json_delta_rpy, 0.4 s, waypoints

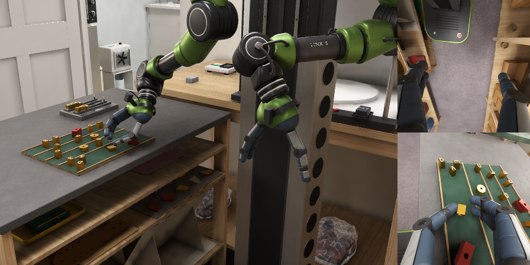R 229 -371 50, 74 -24 -62, -4 -95 31, 22, tips 0 -20 146, 12 19 146, -12 20 147. L 224 190 138, 0 0 -100, 0 100 0, 126, tips 0 75 145, 12 -74 147, -12 -74 147. Base. Camera 955 643 533, -69 -63 -36, -68 74 0

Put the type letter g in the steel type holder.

{"right": {"position": {"x": -0.6, "y": -0.6, "z": -16.8}, "rotation": {"roll": 0.2, "pitch": 0.4, "yaw": 0.0}, "grip": 0.18, "thumb": {"thumb_x": 0.0, "thumb_y": -0.3, "thumb_z": 0.1}, "index": {"index_x": 0.0, "index_y": 0.3, "index_z": 0.1}, "middle": {"middle_x": 0.0, "middle_y": 0.4, "middle_z": -0.8}}, "left": {"position": {"x": 0.1, "y": -0.4, "z": 0.0}}, "base": {"forward": 0.0, "left": -0.3, "turn_left": 0.0}}
